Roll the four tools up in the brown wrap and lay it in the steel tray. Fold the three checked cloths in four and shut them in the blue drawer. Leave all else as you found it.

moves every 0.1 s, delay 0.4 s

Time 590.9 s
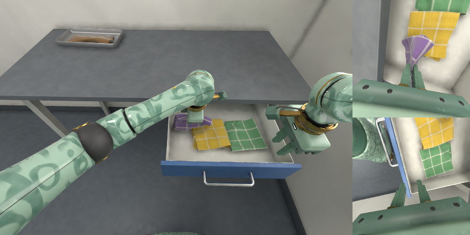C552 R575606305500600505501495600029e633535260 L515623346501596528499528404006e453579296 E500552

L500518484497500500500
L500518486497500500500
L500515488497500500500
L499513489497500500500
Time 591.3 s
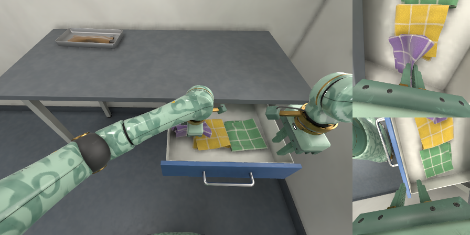C552 R575606305500600505501495600029e633535260 L515631338501597526499526403006e451585292 E500552

L499510491498500500500
L500507493498500500500
L500504495
hold
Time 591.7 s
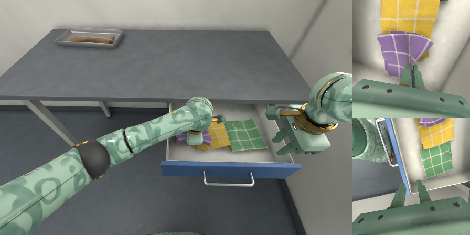C552 R575606305500600505501495600029e633535260 L515638332501598521499521402006e450588289 E500552

hold
L500499500
L500499500499500500510
L499499498496500500500
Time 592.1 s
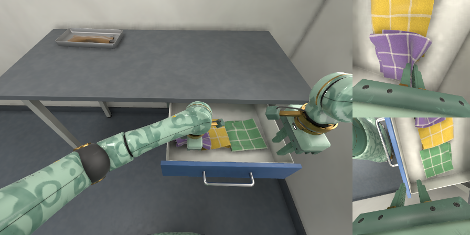C552 R575606305500600505501495600029e633535260 L515640330501598519499519402006e450590288 E500552

L498499496492500500518
L499498493489500500500
L499498490487500501500
L500499488486500501500
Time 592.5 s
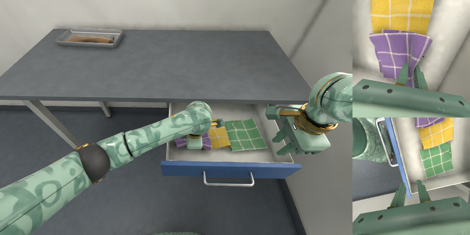C552 R575606305500600505501495600029e633535260 L515640330500598518499518402016e450590288 E500552

L500499488486500500496
L499500488486500500500
L500501487487500500493
L500502487490500500500
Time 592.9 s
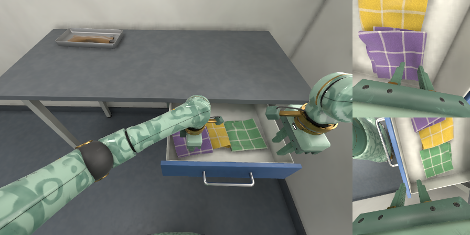C552 R575606305500600505501495600029e633535260 L515640326500600502499502400034e452588289 E500552

L499503488492500500500
L499503490495500500500
L500499494
L500486501503500500500
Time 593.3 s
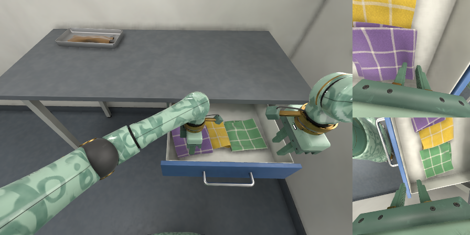C552 R575606305500600505501495600029e633535260 L515640321500599483499483402024e455587289 E500552

L500471507508500500500
L499459511513500500500
L500452513516500500500
L500450515517500500500
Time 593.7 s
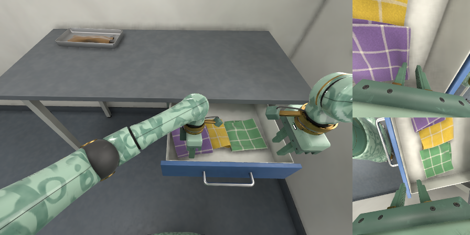C552 R575606305500600505501495600029e633535260 L515641318500597477499477403024e455587289 E500552

L500454515515500500500
L500471510509500501500
hold
L500499500500500500500
